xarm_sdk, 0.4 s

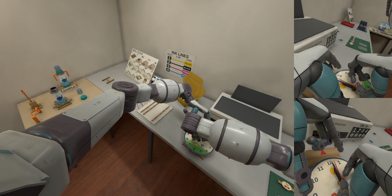R 624 -120 53, 10 4 -99, 38 -93 0, 3, tips 24 41 133, 27 75 135, 9 55 92. L 684 -98 96, -70 -15 -69, -22 98 1, 76, tips 21 7 153, 21 -123 155, 9 -54 93. Base. Camera 151 33 718, 69 29 -66, 39 -92 0
right.set_servo_cartesian([623.6, -119.9, 53.4, 179.8, -6.2, 22.3])
right.set_gripper_position(25)
right.move_thumb(24.2, 41.2, 132.8)
right.move_index(26.5, 75.3, 135.0)
right.move_middle(9.0, 54.7, 92.4)
left.set_servo_cartesian([684.3, -98.2, 95.7, 179.5, -46.1, -167.0])
left.set_gripper_position(539)
left.move_thumb(21.5, 7.3, 153.3)
left.move_index(21.2, -123.3, 154.5)
left.move_middle(8.8, -53.9, 92.9)
base.move(0.0, 0.0, 0.0)

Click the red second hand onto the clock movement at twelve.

right.set_servo_cartesian([623.3, -120.1, 53.1, 179.8, -6.2, 22.3])
right.set_gripper_position(28)
right.move_thumb(24.3, 41.0, 132.9)
right.move_index(26.5, 75.3, 134.9)
right.move_middle(8.9, 54.4, 92.1)
left.set_servo_cartesian([679.2, -110.2, 86.0, 180.0, -47.3, -167.1])
left.set_gripper_position(538)
left.move_thumb(21.7, 7.4, 153.3)
left.move_index(21.1, -122.8, 154.6)
left.move_middle(8.8, -54.0, 92.3)
base.move(-0.1, -0.1, 0.0)
